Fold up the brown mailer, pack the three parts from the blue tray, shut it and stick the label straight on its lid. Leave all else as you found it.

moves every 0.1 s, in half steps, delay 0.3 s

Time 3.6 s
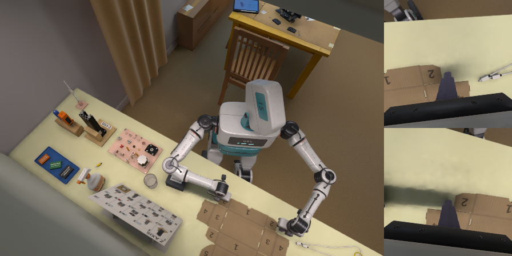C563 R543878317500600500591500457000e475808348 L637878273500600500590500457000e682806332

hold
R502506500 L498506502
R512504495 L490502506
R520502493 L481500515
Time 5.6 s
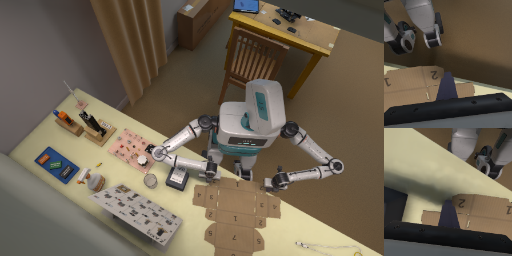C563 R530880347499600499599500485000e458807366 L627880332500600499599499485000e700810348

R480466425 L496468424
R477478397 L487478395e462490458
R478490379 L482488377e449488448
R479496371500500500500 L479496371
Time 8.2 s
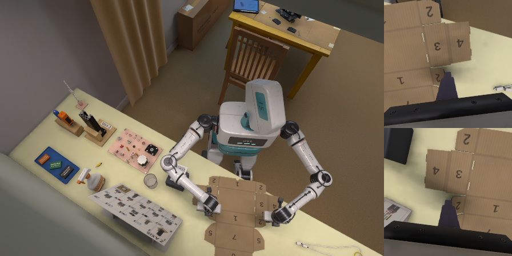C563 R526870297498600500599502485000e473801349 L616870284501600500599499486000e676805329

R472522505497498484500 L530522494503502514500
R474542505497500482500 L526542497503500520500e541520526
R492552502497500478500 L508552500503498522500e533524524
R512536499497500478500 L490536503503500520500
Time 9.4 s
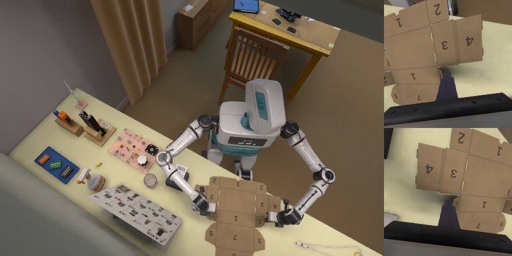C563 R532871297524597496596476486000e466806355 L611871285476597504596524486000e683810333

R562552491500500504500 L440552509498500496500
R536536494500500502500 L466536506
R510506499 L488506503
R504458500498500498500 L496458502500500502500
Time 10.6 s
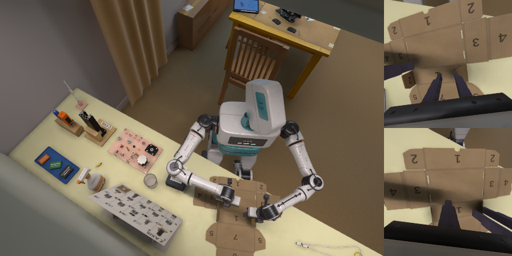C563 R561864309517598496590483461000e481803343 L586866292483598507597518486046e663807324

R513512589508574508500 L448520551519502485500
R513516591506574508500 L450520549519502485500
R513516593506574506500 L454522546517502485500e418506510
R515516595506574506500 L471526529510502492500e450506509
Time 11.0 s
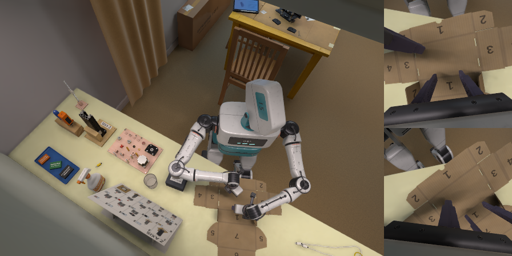C563 R564865328508600497557493418000e484801341 L575871303495597522599508486070e645808321

R514520587504570506500 L491530510
R513536561504544504500 L502530502
R508550534 L500524500
R503548512502502500500 L500522500
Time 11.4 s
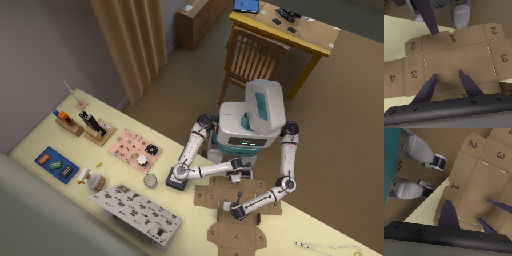C563 R566868349502600499505499400000e491804338 L565876312506594534599500485070e629810323

R500536498
R500520496500500500500
hold
hold
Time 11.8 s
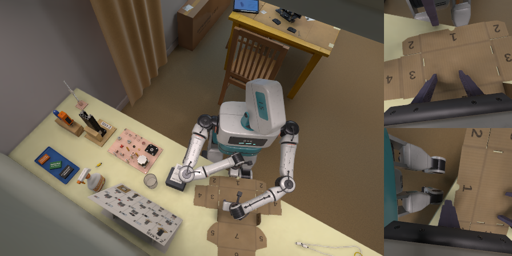C563 R568877358500600500485500401000e496811337 L566878312505594534599500485070e629812323

R497502484500496500500
R497500472500492500500
R497486474
R497468484
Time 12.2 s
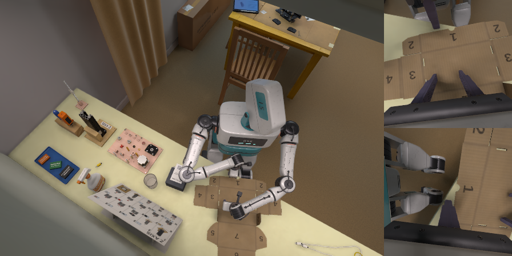C563 R568880358500600500485500401000e496812337 L566878312505594534599500485070e629812323

R497450474
R496444466498500500500
R498460470
R499484482
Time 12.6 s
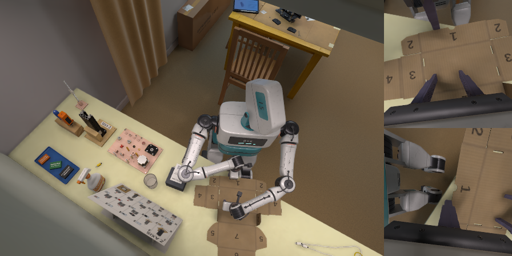C563 R568877355500600501489501401000e495810337 L565878312505594533599500485069e629812323

hold
hold
R500496504484500501540
R501494514472500503540
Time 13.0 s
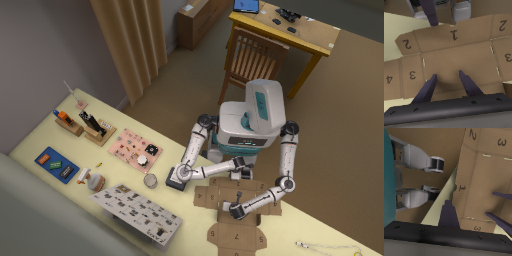C563 R567869352500600502489501401000e494805337 L565878312505594533599500485069e629811323

R501496514480500503540
R500498504492500500540
R500500500500500500540
R500500500502500500529
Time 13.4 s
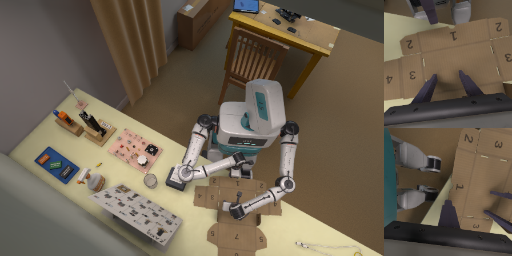C563 R567868353499600491489491401000e497804335 L565878312505594533599500485069e629811323

hold
R500506494498500500500
R497536476486500501500
R494560458476500503500
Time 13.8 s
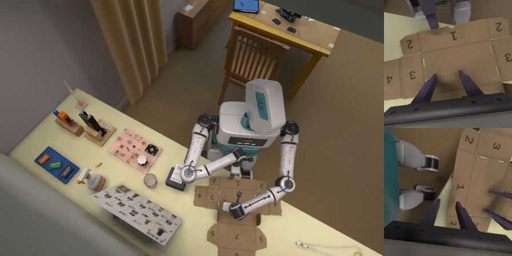C563 R567868354498599488489488401050e499803335 L565878312505594533599500485069e629811323

R494542454
R496506456494500500500
R494470454e476466503
R493450448500500500465
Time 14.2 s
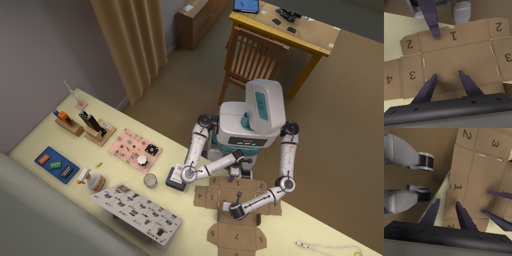C563 R567875349497598478489478403050e499806335 L565878312505594533599500485069e629811323

R493464444508500500500
R493488448520502497500 L502522508504500500500
R496508456534502494500
R497516472542502494500
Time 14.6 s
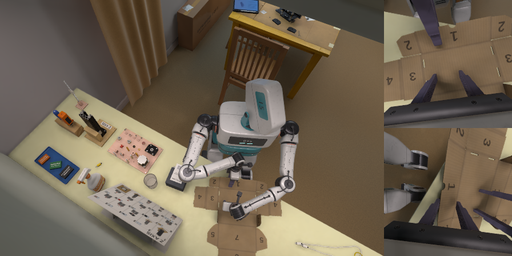C563 R566871342497598478490478403052e496801335 L565878311505595532599500485070e629811323

R497518480528502495465
hold
hold
hold
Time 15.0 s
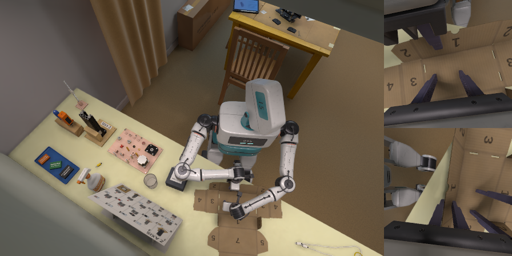C563 R566870336500600504490504401018e491802338 L565878311505595532599500485070e629811323

hold
hold
R500508508 L520488503502494500476
R500504508506502500500 L542460498504492500500
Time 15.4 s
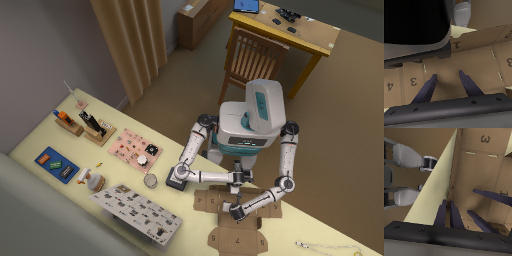C563 R565869333501600505490505401011e490802338 L565878311505594534599500485070e628811323

R501504510 L569456484504494502500
L587470478506498500500
L597482475510500497500e570490498
L597484475510500497500e566474499
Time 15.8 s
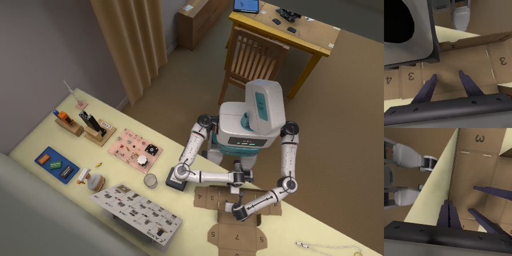C563 R565869333500600506490506401003e490802338 L570874311505593535599500488070e633811322

L599484475508500498500e568470503
L591484477508500500500e560472505
L555492487e532482502
L518498495
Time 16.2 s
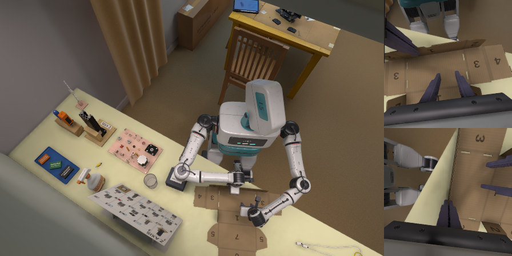C563 R565869333500600506489506401003e490802338 L590869307504591541599500489046e649807322

hold
hold
hold
hold
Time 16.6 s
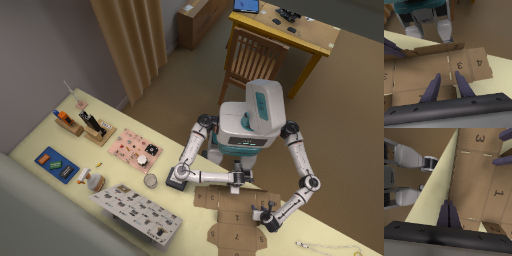C563 R565869334500600507489507401003e490802338 L603867304504590544599501490046e658803322

hold
L498502500
hold
hold
hold
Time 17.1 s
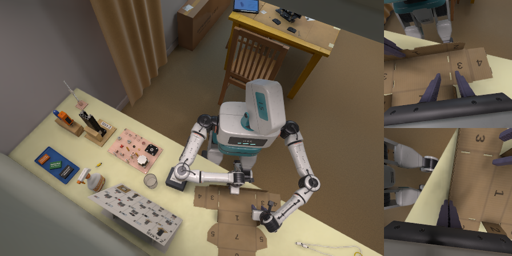C563 R565869334500600507489507401003e490802338 L603867304504590544599501489046e658803322

L506520464
L512538427500498500480
L508540425
L499530442
L496516468
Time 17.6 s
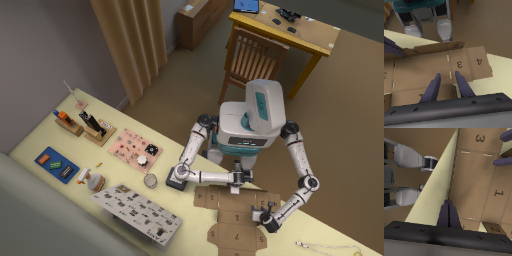C563 R565869334500600506489506401003e490802338 L603868300504590544599501490046e655804322

L497506488
hold
L500500498498500498488
hold
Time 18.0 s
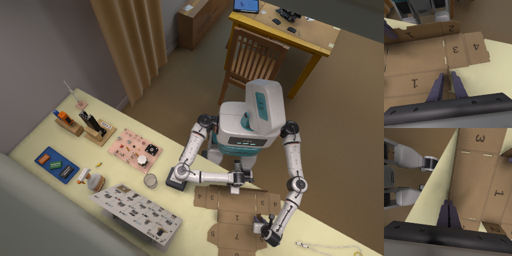C563 R565869334500600507489507401003e490802338 L604875288504589545600501491026e642806321

hold
hold
L500500500500500500486
hold
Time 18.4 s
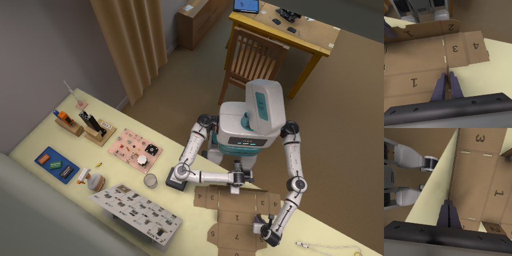C563 R565869334500600507489507401003e490802338 L604875288504590544600500490014e642806321

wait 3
L500500500500500500500
hold
hold
L500498500486500501500
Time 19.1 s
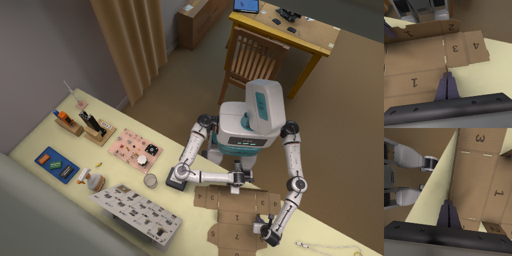C563 R565869334500600507489507401003e490802338 L604875288504590544600500490002e642806321

L502496502474500503500
R500504502 L502496504468500504500
L502496506466500504500e579480510
L502496508464500504500
R500504502502498500500 L502496508462500504500
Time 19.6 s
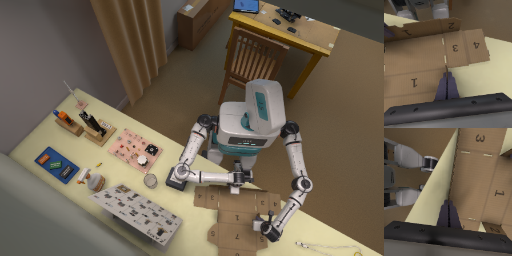C563 R565869334500600507489507401003e490802338 L604874289503594534599500490002e651805321

L502496508462500504500
R500504502502500500500 L502496508462500504500
L502498508460500504500
L503498510460502504500
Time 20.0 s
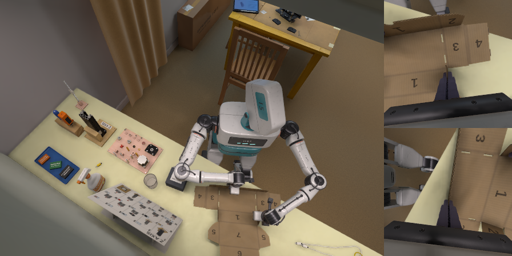C563 R565869334500600507490507401003e490802338 L604873290501600508600500490002e667801325

L503500510462502504500
L503500512458500504500
L505502516444500505500
L505504518434500505500e514526509
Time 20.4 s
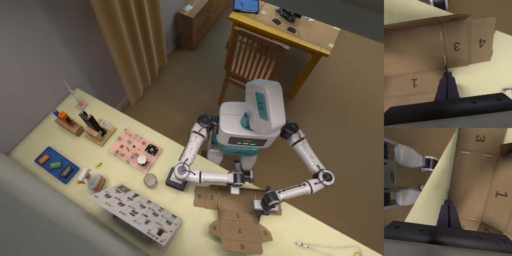C563 R565869333501600507490507401003e490802338 L604871293498597478600500490002e678800329

L505506520436502505500e492538502
L503508518442502505500e482554499
L501508516448500505500e474562497
L501508512458500504500
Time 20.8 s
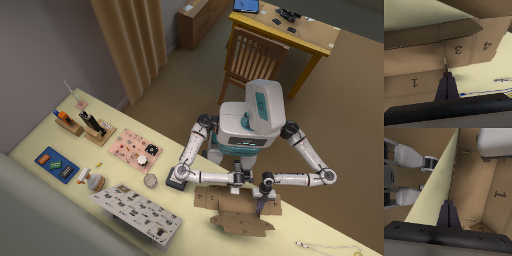C563 R565869333501600507490507401003e490802338 L605871296494579439600500490002e683804332

L498506508474500501500
R500504502498500500500 L498506504488500501500
R500504506486500503500 L498508500494502500500
R501504510476502503500 L498512498492502500500
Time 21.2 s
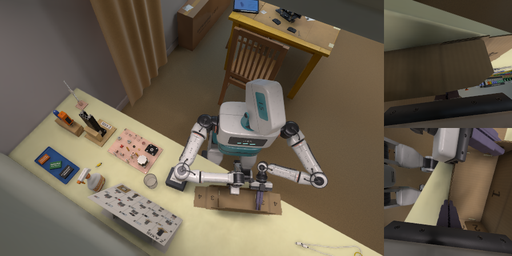C563 R565869334501600507490507401003e490802338 L605872300491548413600500490002e678817332

R500504506484500503500
R500504502496500500500
hold
hold
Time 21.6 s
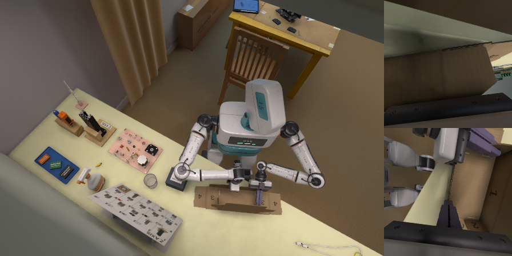C563 R565869335500600496490496401003e490801338 L605872301491544410599501490002e677819333

R500500498
hold
hold
hold
R500500500500500500500
hold
hold
hold
R500500498500500500512
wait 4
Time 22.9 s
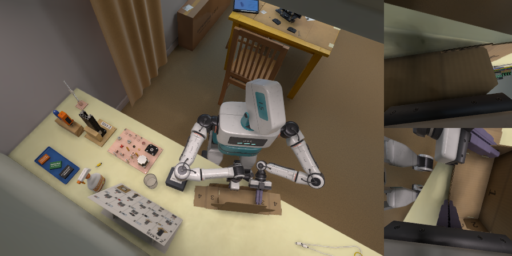C563 R565869335500600495490495401003e491801337 L605872301490543410599501489002e677819333

R490472503502506500500
R476434505502516500486
R463442516500526498500
R451478528498534498500
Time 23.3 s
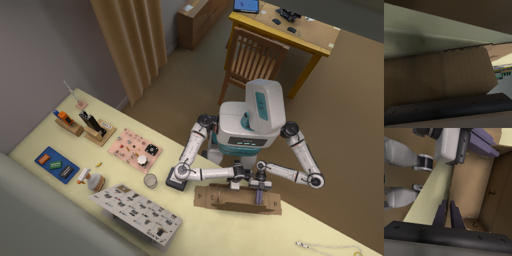C563 R565869335500600495490495401015e491801337 L605872301490543410599501489002e677819333

R446498535498538500500
R446504537498540500500
R445518525498540498500
R446536511498540498500
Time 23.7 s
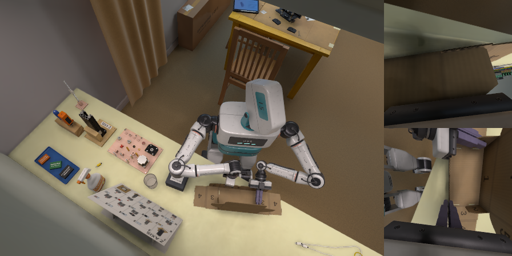C563 R558859338500600495472495404000e483796341 L605872301490543410599501489002e677819333

R446546503498540498500
R448548499498540498500
R465534472492542496500
R489514432482544497500
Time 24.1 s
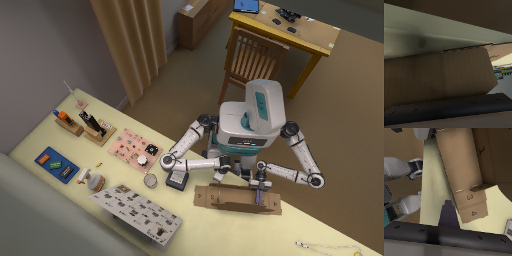C563 R546863344500600492444493418000e471798350 L605872301490543410599501489002e677819333

R516502419480544497500e525500473
R540500428480544495500
R563498449482544493500
R579498470486544491500
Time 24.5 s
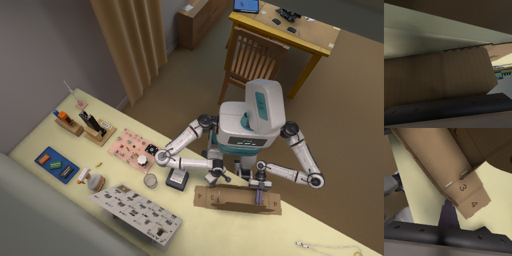C563 R538870337499599486420491440000e465802357 L605872301491543410599501490002e677820333

R572500496494536490500
R553502519502528492500
R527502521504516494500
R508500510502506498500
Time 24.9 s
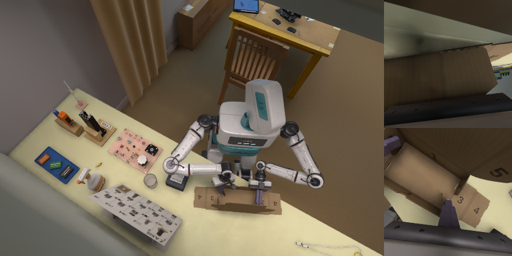C563 R551870326497597474405489472000e478805345 L605872301491543410600501490002e677820333

R472500499504512496500
R429500490508524494500
R396502493512530491500
R382502498514532491500
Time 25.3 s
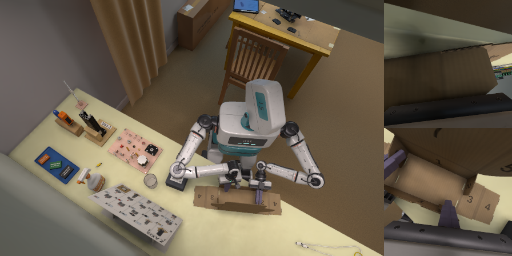C563 R558870329497597476401493485000e485807341 L605873301490543410599501489002e677819333

R384504498516524495500e413480593
R395506489516510497500e440482577
R403506483516502499500e455488564
R403508483516500499500
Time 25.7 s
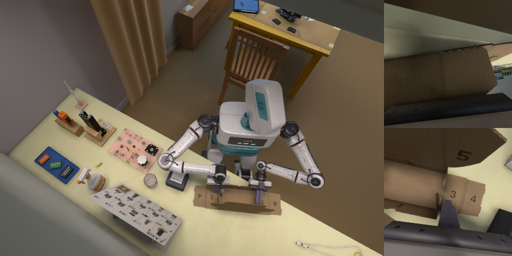C563 R538870328499599484400500506000e466806356 L605873301490543410599501489002e677819333

R409518487512500499500
R419536492508498500500
R446542499506498502500
R480538499502500502500
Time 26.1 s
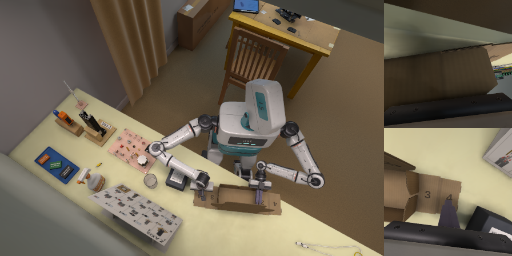C563 R515871324500600496401501511000e454803371 L605873301490543410599501489002e677819333

R510524497
R528510497
R530492496
R518474497
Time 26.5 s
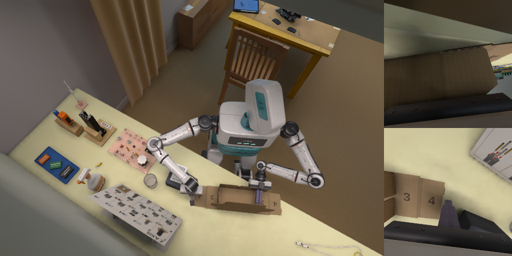C563 R503879323501600501400500510000e452805377 L605873301490543410599501489002e677819333

R526454495
R536440496
R552442495
R562454493
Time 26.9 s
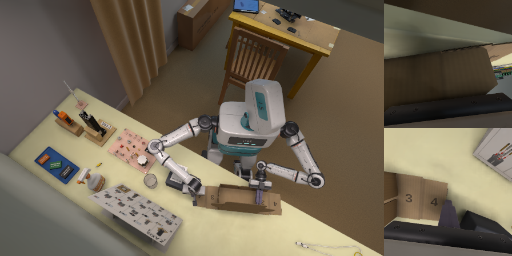C563 R506877323499600500401499511000e453805374 L605872301490543410599501489002e677819333

R552476495e516488469
R528496497
R510506499
hold
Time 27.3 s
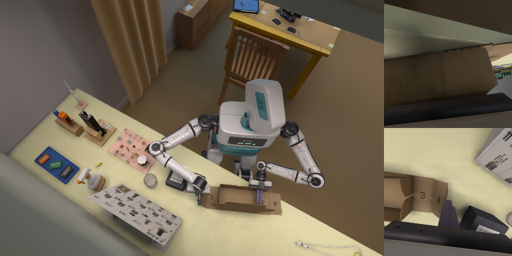C563 R514865322498600500401498511000e456802368 L605872301490543410599501489002e677819333

hold
R482510503500500492500
R452514506499500482500
R438536507497500476500
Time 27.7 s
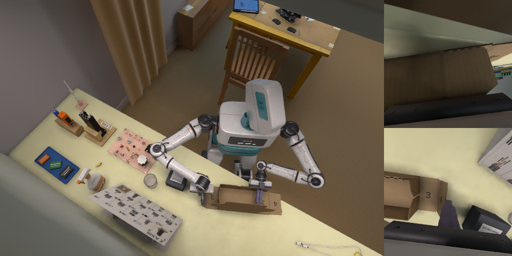C563 R517863322499600500401499510000e457800366 L605873301490543410599501489002e677819333

R444564505497500474500
R470568504497500474500
R498552500497500476500
R524522497497500478500
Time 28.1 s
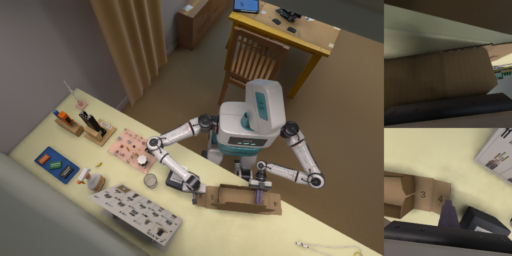C563 R509867323510599499401510510000e451802379 L605873301490543410599501489002e677819333

R544492494497500480500
R560472491493502488500
R574466490488504497500
R577454488478506503500
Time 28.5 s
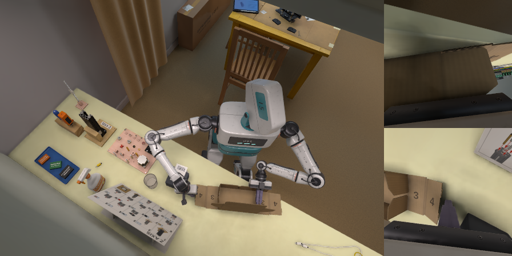C563 R507878323529596497405529510000e448804388 L605873301490543410599501489002e677819333

R564436489470510508519
R558436489472510509500
R560444489476508509539e512486457
R556460489484506507500e521492445
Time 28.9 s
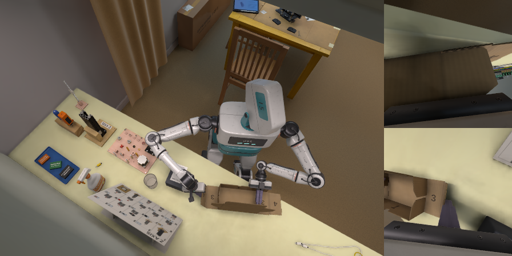C563 R521870321532594487406534509000e449804385 L605873301490543410599501489002e677819333

R550478491492504504540e525498443
R548494492496502498538
R548502492497500490500
R550510491498500494500
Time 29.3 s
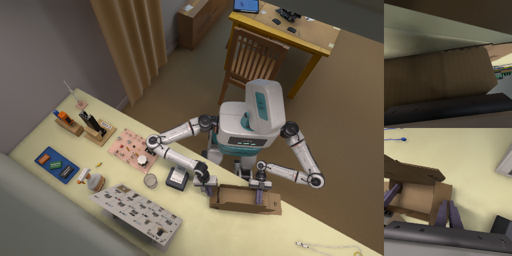C563 R533858320524592468405529510019e451802377 L605872301490543410599501489002e677819333

R552516491494502508500
R544524494489502523500
R530526494484504533500
R514530495476504539497
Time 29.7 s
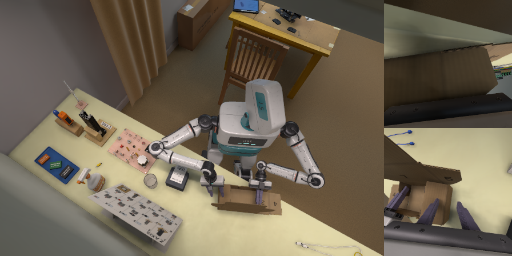C563 R544858318527590465406532510057e456803368 L605872301490543410599501489002e677819333

R504530494470504542493
R500532494467504530500
R498532494467502514518e543520476
R492526500479488515500e521482483
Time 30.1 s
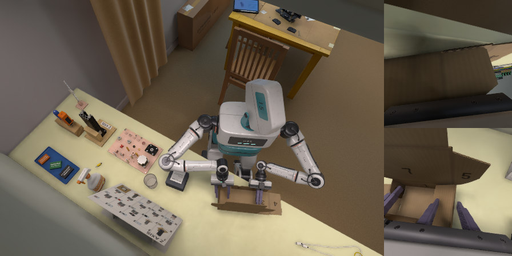C563 R551863317506588453401512510057e472806350 L605872301490543410599501489002e677820333

R488512503493470526500e513450485
R486496495504454544500e509434488
R487484485511438562500e509424488
R495480478514430569500e521422489
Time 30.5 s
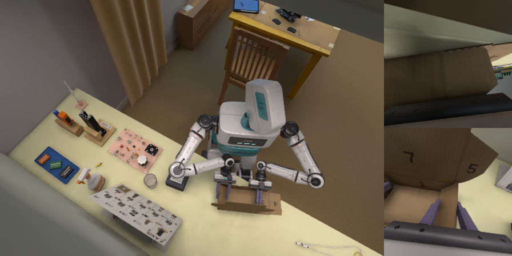C563 R550869317493575434400497507050e483808342 L605873301490543410599501489002e677819333

R505484476512430570500e535426486
R515494479511430568500e549434483
R517502483513432567500e547456484
R496498492510454548500
